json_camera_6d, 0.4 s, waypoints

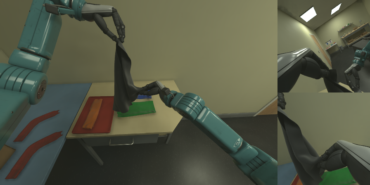R 15 -4 485, -85 18 49, 24 -70 67, 0, tips 16 40 125, 22 51 126, 4 48 126. L -68 -194 372, 50 72 48, -86 49 16, 0, tips 14 -39 125, 19 -51 126, 4 -49 126. Base. Head 0 41. Camera 1448, 0 -75 -66
{"right": {"position": [0.015, -0.004, 0.485], "rotation": [-0.464, -0.690, -0.555, 0.238, -0.701, 0.673], "gripper": 0.000, "thumb": [0.016, 0.040, 0.125], "index": [0.022, 0.051, 0.126], "middle": [0.004, 0.048, 0.126]}, "left": {"position": [-0.068, -0.194, 0.372], "rotation": [0.122, 0.485, -0.866, -0.856, 0.494, 0.155], "gripper": 0.000, "thumb": [0.014, -0.039, 0.125], "index": [0.019, -0.051, 0.126], "middle": [0.004, -0.049, 0.126]}, "base": [0.000, 0.000, 0.000], "head": [0.000, 0.720]}

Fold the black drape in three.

{"right": {"position": [0.047, -0.023, 0.474], "rotation": [-0.570, -0.612, -0.548, 0.177, -0.743, 0.646], "gripper": 0.000, "thumb": [0.017, 0.062, 0.116], "index": [0.020, 0.037, 0.120], "middle": [0.005, 0.040, 0.122]}, "left": {"position": [-0.073, -0.191, 0.379], "rotation": [0.208, 0.432, -0.878, -0.833, 0.548, 0.072], "gripper": 0.000, "thumb": [0.017, -0.063, 0.116], "index": [0.019, -0.037, 0.120], "middle": [0.005, -0.041, 0.122]}, "base": [0.000, 0.000, 0.000], "head": [0.000, 0.719]}
